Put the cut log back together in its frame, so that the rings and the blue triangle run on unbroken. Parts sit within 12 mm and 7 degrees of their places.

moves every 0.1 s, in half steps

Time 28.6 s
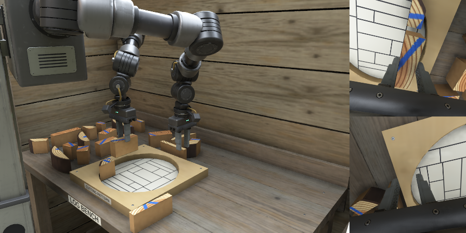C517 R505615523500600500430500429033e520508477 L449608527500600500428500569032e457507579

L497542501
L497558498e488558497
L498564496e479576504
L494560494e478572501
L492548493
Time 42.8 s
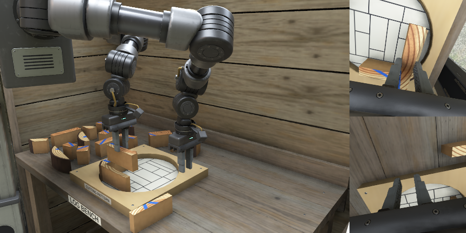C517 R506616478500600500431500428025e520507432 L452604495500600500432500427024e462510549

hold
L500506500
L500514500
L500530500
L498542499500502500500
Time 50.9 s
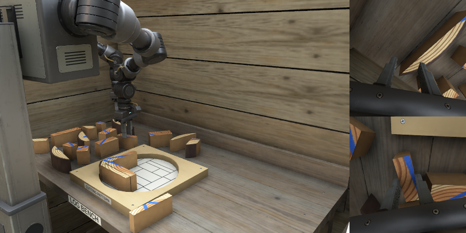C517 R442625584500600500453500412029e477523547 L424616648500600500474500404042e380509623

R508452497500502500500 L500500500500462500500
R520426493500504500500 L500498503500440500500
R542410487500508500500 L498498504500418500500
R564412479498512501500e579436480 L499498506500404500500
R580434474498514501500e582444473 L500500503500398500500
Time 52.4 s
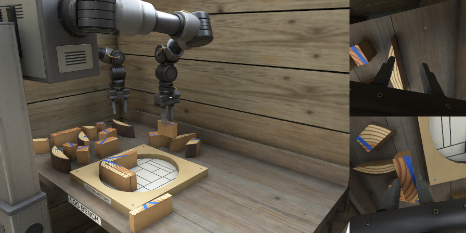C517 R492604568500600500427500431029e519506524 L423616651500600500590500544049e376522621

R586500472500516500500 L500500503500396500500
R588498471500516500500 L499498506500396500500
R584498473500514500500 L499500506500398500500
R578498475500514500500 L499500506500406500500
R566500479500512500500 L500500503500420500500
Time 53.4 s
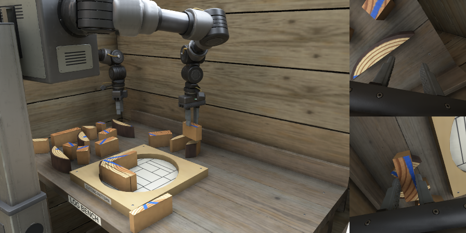C517 R517604561500600500418500443029e530504510 L423616652500600500509500600049e377526619

hold
hold
B498500501
B491500503
B480500506
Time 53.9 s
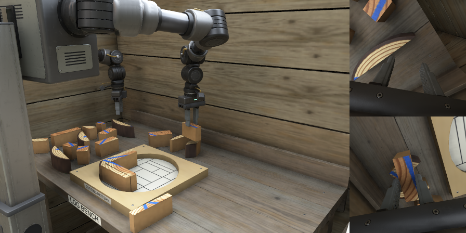C517 R515605560500600500418499443029e529504509 L421616651500600500508500600049e376526618

B469500509
B459500511
B450499514
B443499517
B437499519
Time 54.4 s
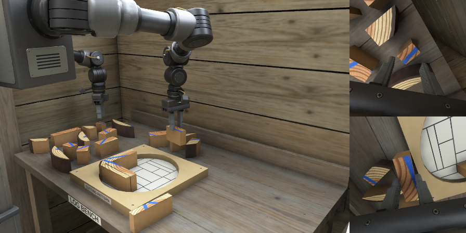C517 R497604546500600500421500439029e515504498 L398616632500600500503500600049e357526599

B433499519
R500498500 L499498498 B430499521
B429499522
B430499522
B433499522
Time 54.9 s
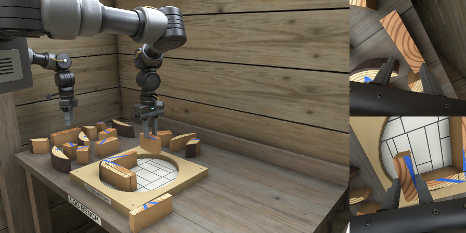C517 R472604524500600500426500433029e494504477 L367615602500600500495500600049e329526566

B437499520
B442499518
L504502503 B451499515
R503502501 B460499512
L504502503 B469500509
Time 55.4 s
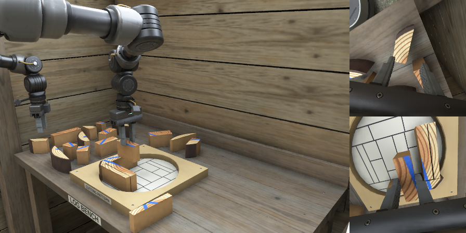C517 R454604507500600500430500429029e478504461 L345615578500600501489499599049e308526539

B479500505
B490500503
hold
hold
hold
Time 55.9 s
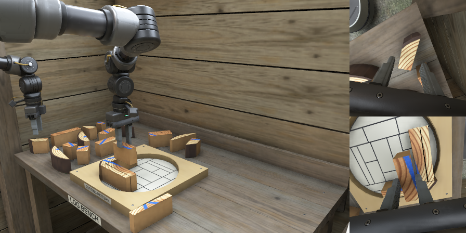C517 R453605505500600500430500428029e476504457 L343616576500600500489500599049e304526534

hold
hold
hold
hold
hold
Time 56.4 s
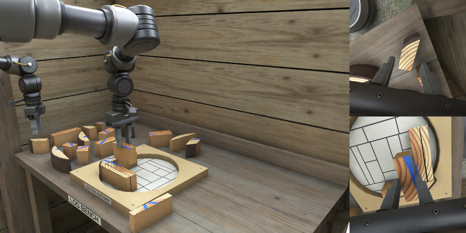C517 R452604504500600500431500428029e476504457 L343616575500600500489500599049e304526534

R501508502 L498504501
R499514503 L497506499500498500500
R498530501 L497516497
R498542501 L497526499
R497556499 L497538499
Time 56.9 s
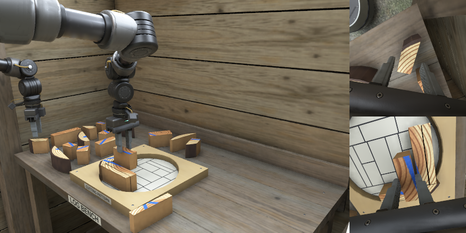C517 R452611505500600500431500428029e474508458 L342619575500600500488500599049e305527533

R495558498 L500542500
R489554496 L500540500
R485544496 L500534500
R485530496 L499522498
R490518498 L499514498
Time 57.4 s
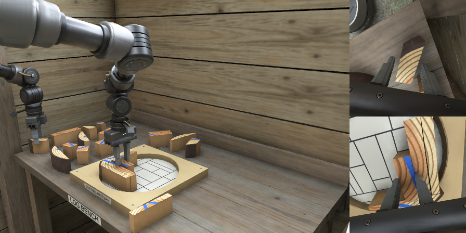C517 R450622504500600500431500428029e471516459 L342627575500600500488500599049e312531530

hold
hold
hold
R500500500500500500510 L500500500500500500477
R500500500500500500505
hold
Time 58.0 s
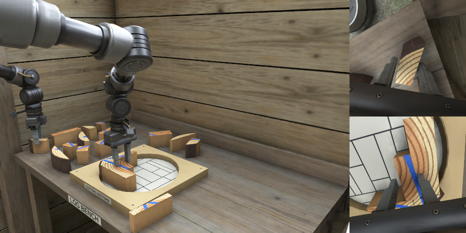C517 R449622504500600500431500428036e470517459 L342628575500600500488500599034e313531530

hold
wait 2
R501494497 L500496500500500500491
R501484497 L500488500
R500472500 L500466500
R500464500 L500436500
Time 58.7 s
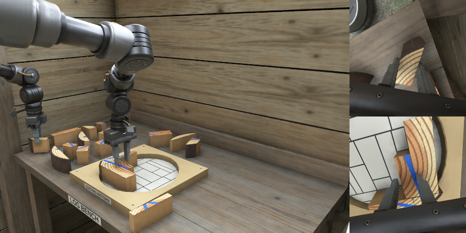C517 R450620504500600500431500428034e471515459 L342626575500600500488500599032e311530531

R500468500 L498414501
L497406499
L499422498e468458521
R500500500 L500448500e482464515
L500476500
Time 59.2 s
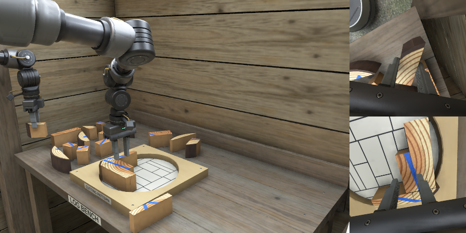C517 R450616504500600500431500428034e472513458 L342608575500600500488500599032e300522536

hold
L499498498
hold
hold
hold
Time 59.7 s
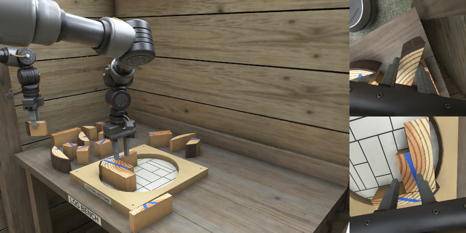C517 R450616504500600500431500428034e472513458 L342607575500600500488500599032e300521536

B502500495
B505500485
B509500472
L507500501 B513500461
R506502499 B517499451
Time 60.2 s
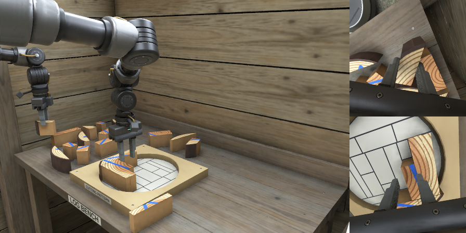C517 R457615499500600500426500433034e477513452 L355607578500600500495500600032e311521542

R505502497 B520499442
B522499434
L503498498 B524498430
B526498424
B528498420
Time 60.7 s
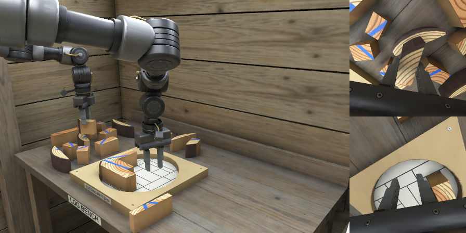C517 R480616481500600500413500450034e491513427 L397607579500600500516500599032e352521555

R503500497 B528498419
B528498417
B527498419
L500498497 B526498422
B525498426
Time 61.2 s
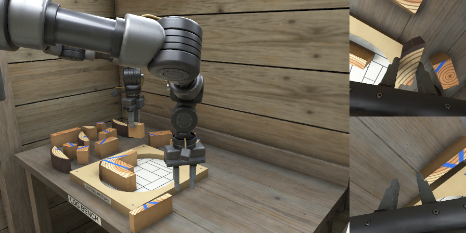C517 R506616445500600500402500480034e499513394 L459607565500600500547500588032e402521557

L498498499 B523498433
R499500502 B521498441
L497498503 B518499450
B514499460
B510499469
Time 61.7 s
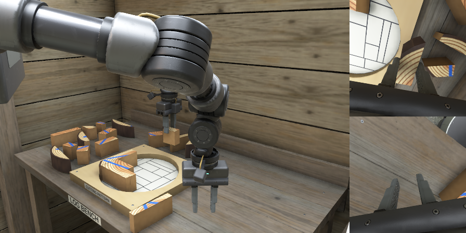C517 R517616419500600500400500501034e499513371 L495607546500600500564500577032e437521550

B506499480
R497498503 L496498501 B504499492
L495498503 B507499507
L496500505 B517500524
R503500505 L500502506 B530501543
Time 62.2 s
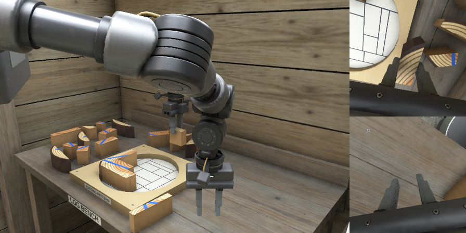C517 R520615418500600500400500502034e502513371 L499606545500600500565499576032e443521551

L504506508 B541502558
R508504512497498501500 L505508510 B548502567
B552503572
B552503574
B548503569
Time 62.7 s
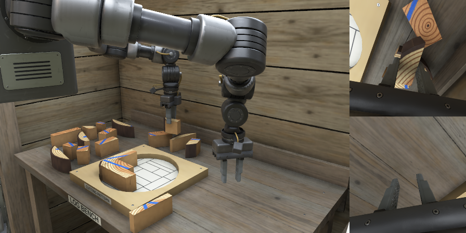C517 R542616464500600500402500478034e535513414 L493607583500600500546500589032e436521574

B540502557
B530502543
L500496493 B517501526
R499498492
R497496487e503494497 L500492490
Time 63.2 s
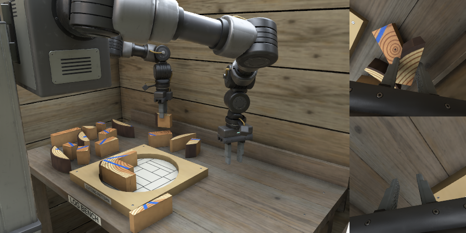C517 R549616492500600499406499466034e548513440 L484608603500600499533501594032e429521586

Re503494497
hold
hold
hold
hold
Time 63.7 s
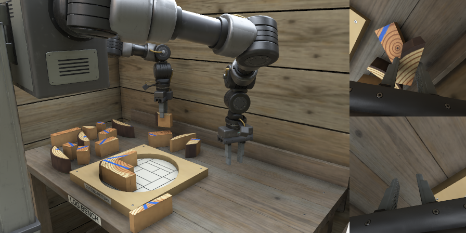C517 R549616490500600499406500466034e548512439 L485607602500600500534500594032e429521586

hold
L498496496
hold
hold
L498500496500506500500
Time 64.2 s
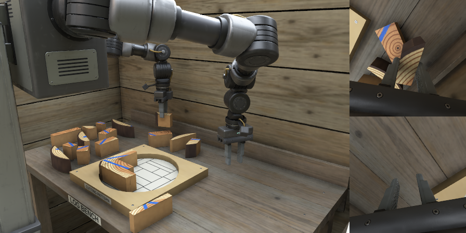C517 R548616489500600500406500466034e548512439 L485607601500600500534500594032e430521586

L494500485500516500500
L486498460500538500500e479488519
L479498437500560500500e474476526
L469498414500584500500e472456531
L465500400499596502500e480466522
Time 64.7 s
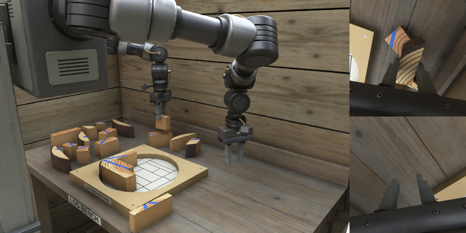C517 R548616489500600499406500466034e548512439 L481607591500600501565499576032e425517590

L460500393499602502500e485476516
L463498393499604502500e492490507
L463498393500606500500e506478502
L464498394500604500500e519474495
L464500394499604502500e527480488
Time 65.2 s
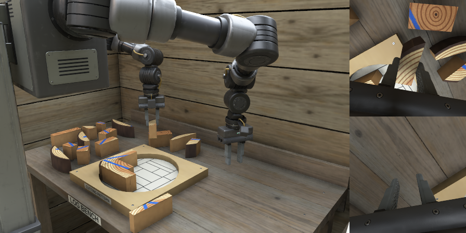C517 R548616490500600499406500466034e548512439 L473607566500600501600500501032e424512592

L466500396499602502500e528496484
L468500405499594502500e532500479
L471500418500580500500e532498479
L479498442499556502500e524500483
L486498466500532500500e513502490
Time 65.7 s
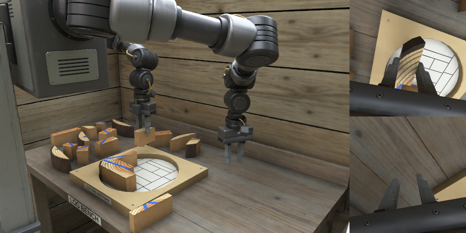C517 R548616489500600500406500466034e548512439 L466607546500600501579500438032e432511587

L496498486e505500497
L498500496498504499500
hold
hold
hold
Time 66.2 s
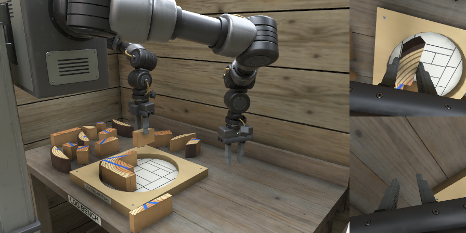C517 R548616490500600499406500466034e548512439 L465607543500600500572499431032e432511587

L500506500
L502514501502500501500
L502528501
L500536500
L495540496
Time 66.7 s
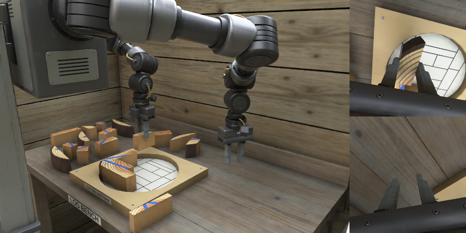C517 R548616489500600500406500466034e548512439 L465611543500600500572501431032e432515586

L493536492
L492530491
L495526493
L497526497
L498528499
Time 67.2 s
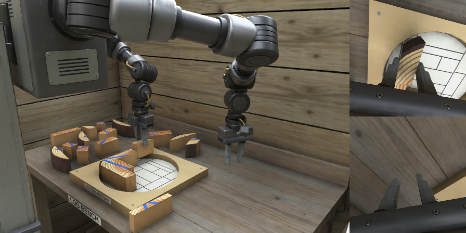C517 R548616489500600500406500466034e548512439 L464619542500600500573500431032e432520584

L499532502
L499534502
L499526502
L497516500500500500510
L497504500500500500509
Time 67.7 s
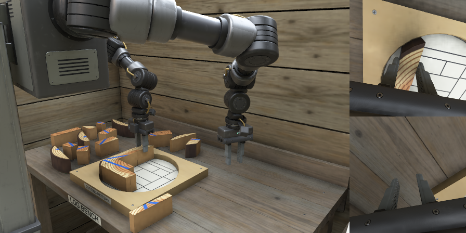C517 R548616489500600500406500466034e548512439 L464625542500600500572500431032e431525583

hold
L500500500
L500498500
L500490500
L499478502
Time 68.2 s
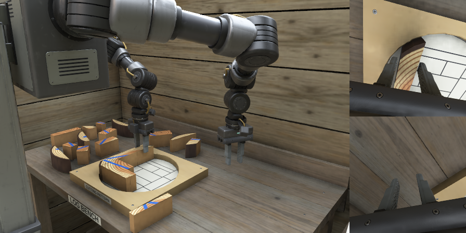C517 R548616489500600500406500466034e548512439 L463625542500600500572500431041e431525583

L495460506500496500500
L486448517500490500500
L468456546500476500500
L449474577500460500505e426470556
L430492603500446500500
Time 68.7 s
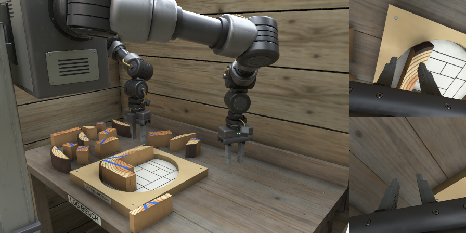C517 R549616489500600500406500466034e548512439 L460616548500600500579500439041e423518591

L420498618500438500500
L413500625500436500500
L413500625500434500500
L413500625500434500500e370478534
L415500624500434500500e380474524
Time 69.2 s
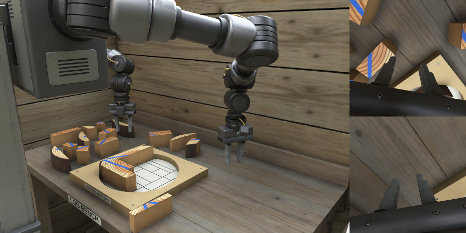C517 R548616490500600500406500466034e548512439 L438616578500600500600500491046e393514602

L415498624500434500500
L415500624500434500500
L414500626500434500500
L414500626500436500500
L413498625502436501500
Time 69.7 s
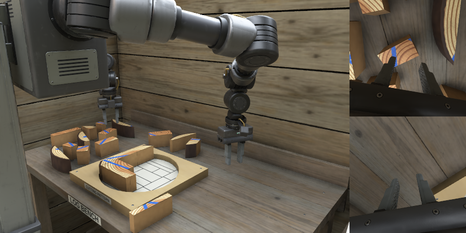C517 R548616489500600499406500466034e548512439 L418616608500600499590500543046e369510604

L415498622502436501500
L423500612502440501500e470492496
L434500598501448498500
L455500569501464498500
L473500540500480500500
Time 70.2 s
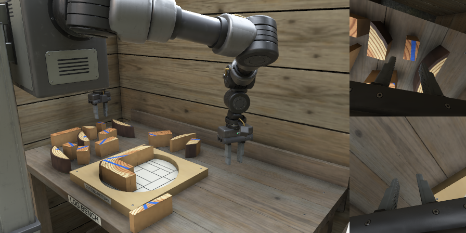C517 R548616490500600500406500466034e548512439 L402616631500600500564500577046e362509603

L490498515502492501500
hold
hold
L501500498500500500500
hold
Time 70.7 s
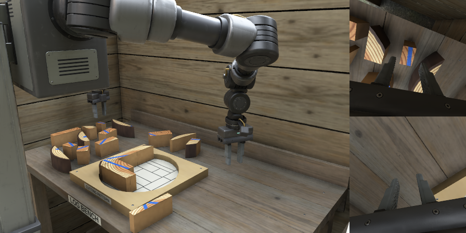C517 R548616489500600500406500466034e548512439 L400616635500600500559500581046e362509603

hold
L500504500
L500508500
L498520499
L498532499
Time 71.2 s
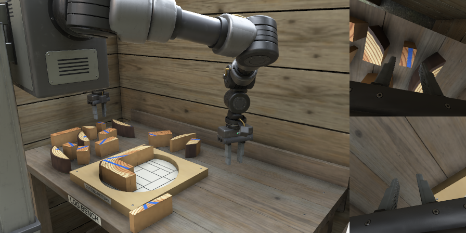C517 R548616489500600500406500466034e548512439 L400617635500600500559500581046e363510603

L500540500
L500540500
L500530500
L500518500500500500477
hold
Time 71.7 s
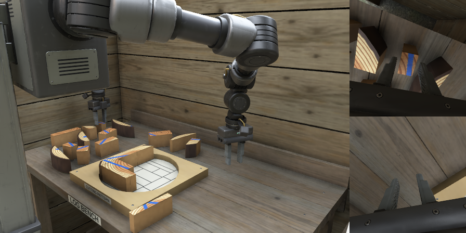C517 R548616490500600499406500466034e548512439 L400625635500600500559500581035e366515603

hold
hold
L498498499
L498492499500500500492
L500480497500502500500
L507452485500510500500
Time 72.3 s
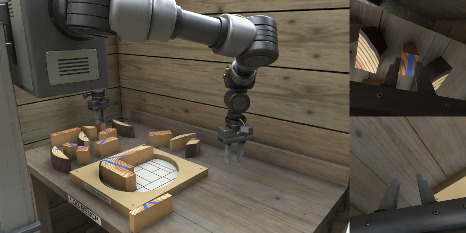C517 R548616490500600499406500466034e548512439 L399624635500600500559500580029e365514603

L516424467500520500500
L531408433500542500500
L543412401500564500500e472450503
L555436377500580500500e492462504
L559462365499588502500e521482506
